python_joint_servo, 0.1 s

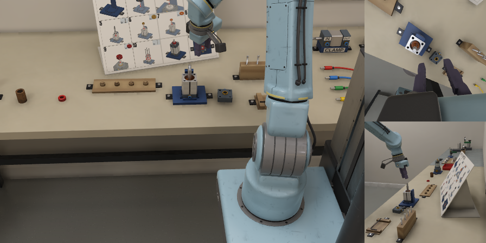R joints 99 23 37 114 -42 46 -11, 210 -446 179, 0 -21 -98, -69 -71 15, 34. Torso joints 534. Camera 323 706 901, -4 -75 -66, -100 5 1
arm.servo_j([1.721, 0.405, 0.641, 1.996, -0.736, 0.795, -0.193])
arm.gripper.move(0.034)
torso.move(0.534)

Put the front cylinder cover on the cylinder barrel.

arm.servo_j([1.825, 0.433, 0.719, 2.011, -0.765, 0.815, -0.598])
arm.gripper.move(0.054)
